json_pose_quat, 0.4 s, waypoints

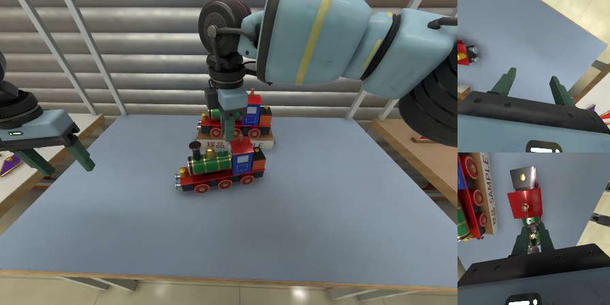R 553 21 201, 0 0 -100, -94 -35 0, 21. L 444 359 180, -1 1 -100, -22 97 1, 70. Base. Camera 224 4 444, 73 3 -69, 4 -100 0
{"right": {"position": [0.553, 0.021, 0.201], "rotation": [0.000, -0.821, 0.572, 0.002], "gripper": 0.021}, "left": {"position": [0.444, 0.359, 0.180], "rotation": [0.003, 0.112, -0.994, -0.004], "gripper": 0.070}, "base": [0.000, 0.000, 0.000]}

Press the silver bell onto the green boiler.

{"right": {"position": [0.563, 0.034, 0.156], "rotation": [0.005, -0.795, 0.606, 0.000], "gripper": 0.001}, "left": {"position": [0.444, 0.358, 0.180], "rotation": [0.001, 0.110, -0.994, -0.006]}}
